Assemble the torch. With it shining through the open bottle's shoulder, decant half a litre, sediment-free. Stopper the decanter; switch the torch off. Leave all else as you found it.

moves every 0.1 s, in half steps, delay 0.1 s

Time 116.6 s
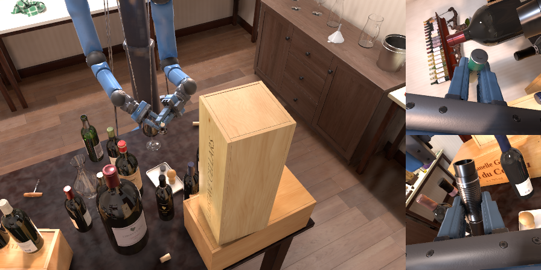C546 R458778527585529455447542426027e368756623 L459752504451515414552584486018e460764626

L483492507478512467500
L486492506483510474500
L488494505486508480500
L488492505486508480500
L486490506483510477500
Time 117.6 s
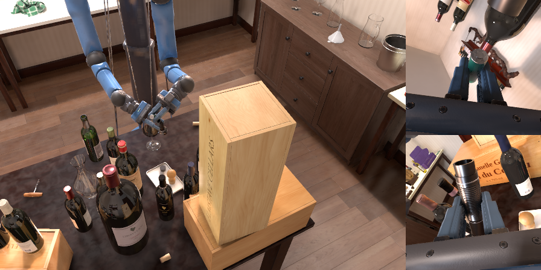C546 R458778527585529455447542426027e368756623 L451747506442513419579533449018e460764625

L497524519492504490500
L500530518497502497500
L501522514
L500510506500500500500
R500498500
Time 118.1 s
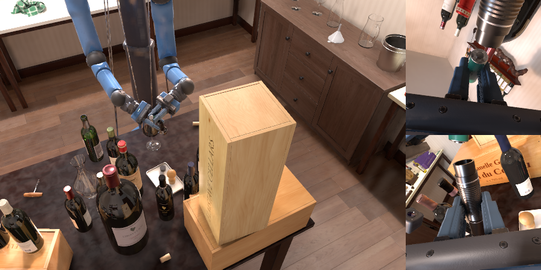C546 R458778528585529455447542426027e368756623 L450752510441512420580525445018e458765630

hold
hold
L500500503
L503504505
L505508507501500499500
L505510507
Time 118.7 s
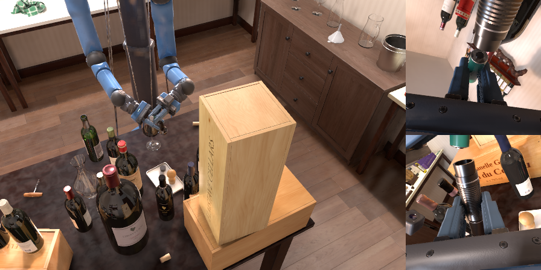C546 R458778527585529455447542426027e368756623 L451754511441513420580525445018e458765630

L503508505
L503508505
L503508505
L500508506
L497506503
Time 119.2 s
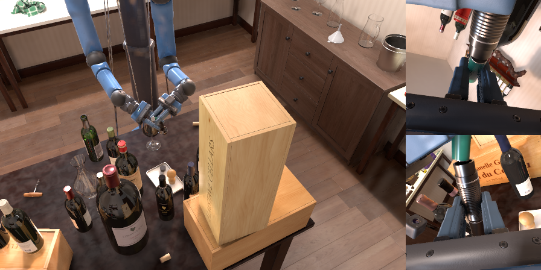C546 R458778527585529455447542426027e368756623 L452756512441514420580525445018e458765632

L496504499
L500500500493498505500
L503494503484496512500
L505494507478494515500
L506494508478492515500
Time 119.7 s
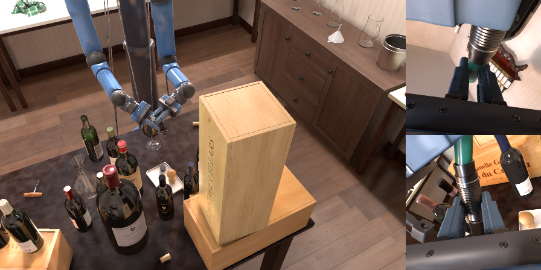C546 R458778527584529455446542427027e368756623 L452756513442504419579525445018e457765634

L506494508478492515500
L506494508480494514500
L505500507486496509500
L503506505
L500506506
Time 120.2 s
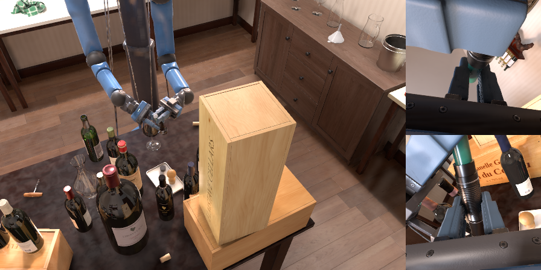C546 R458778527585529455447542426027e368756623 L453756515448484416580525445018e455766638

L502506507
L500504506
L500502503
hold
hold
L500498500500500500529
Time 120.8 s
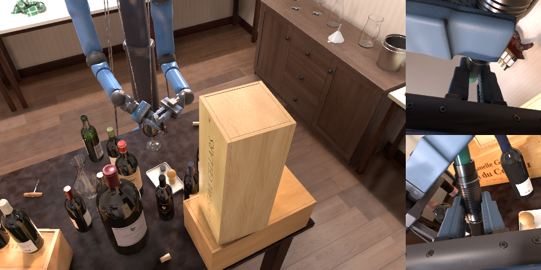C546 R458778527585529455447542426027e368756623 L454757516447484416580525445018e455766639

hold
hold
hold
hold
hold
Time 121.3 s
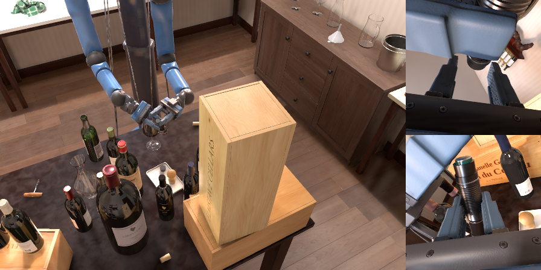C546 R458778527585529455447542426027e368756623 L454757516447484416580525445047e455766639

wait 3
L509494514
R499498501 L523484529
R483492507496500502500 L527482530507502501500
R463484515489500503500 L525488526517504502500
R440476522483500504500 L516496515526504504500
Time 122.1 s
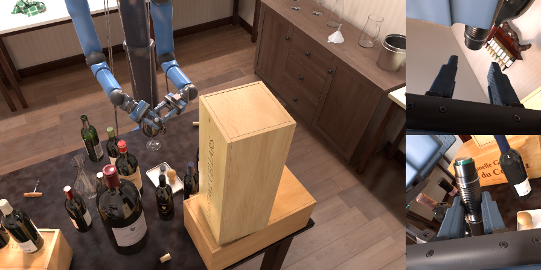C546 R455777528584529454446539425027e367757624 L458755521447487416579528445047e454766642

R425470527480500504500 L509506502536502505500
R417470527479500505500 L505520494547500507500
R412472526481502507500 L507536493554496511500
R409476521481504510500 L504554490560492514500
R409478518482504511500 L498570490566488516500
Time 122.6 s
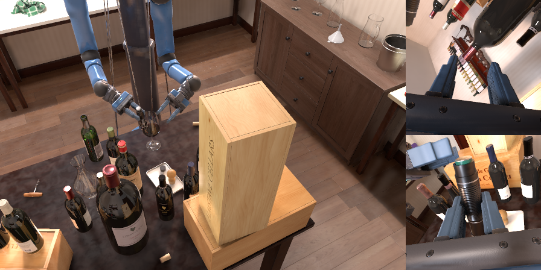C546 R433769535582525448443522421027e356763638 L461761521447518417576554463047e455766639

R407480511482504514500 L491582495569484516500
R407480505482506517500 L483592498569480516500
R405482498483506519500 L477600501567478515500
R405484490483506519500 L475604504567474512500
R417486485484504521500 L476606506567470506500
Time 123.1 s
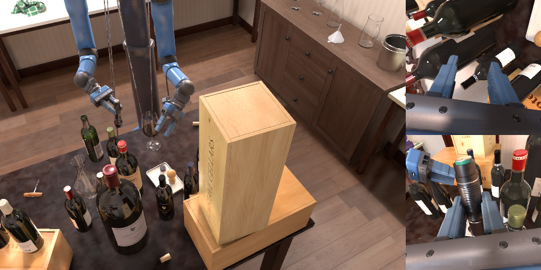C546 R407764537575528440438499422027e350765648 L457786520454560434567572519047e457765633

R434490481487500521500 L478606510565468502500
R446492476487498521500 L482602514564464498500
R455492473488496522500 L487596515560460492500
R460494467489490528500 L492586515555458487500
R463496464486482533500 L498574514549460485500
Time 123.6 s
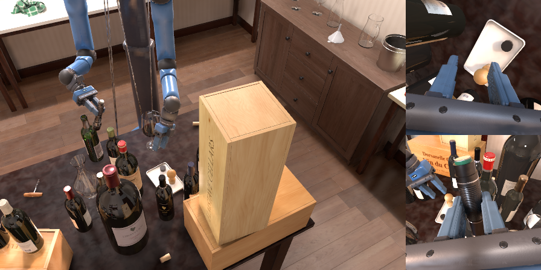C546 R391762530570535438442476422027e348765645 L452814523473591468550542576047e457764622

R470500468486478536500 L502558513540464482500
R476504476488476535500 L505546510533468481500
R481502485489478530500 L506534508524472482500
R484502494491480525500 L506524508519478485500
R489502501495486517500 L505516507512484489500
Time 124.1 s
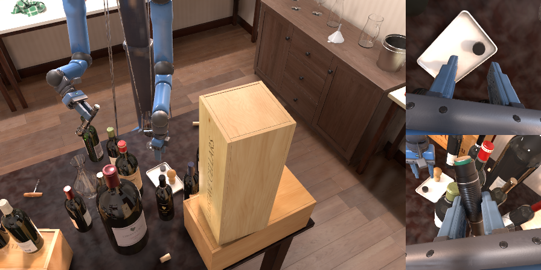C546 R383763523569550447471452417027e347761630 L452828525495600494526507596047e455760609

R492500503496490513500 L502508504508490494500
L502504504505496497500
R500498500499498501500 L501500501501498499500
hold
hold
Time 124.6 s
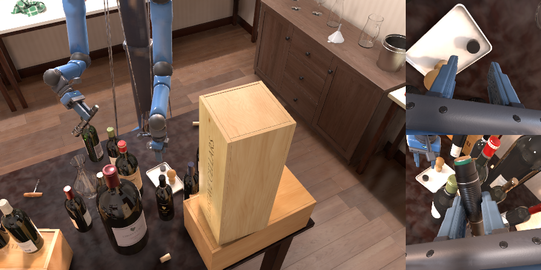C546 R382763523568554451480449417027e346760627 L453830526499600500520500598047e454758605

L500518500
L500540500
L500556500500502500500
L501564501
L501560501499500499500
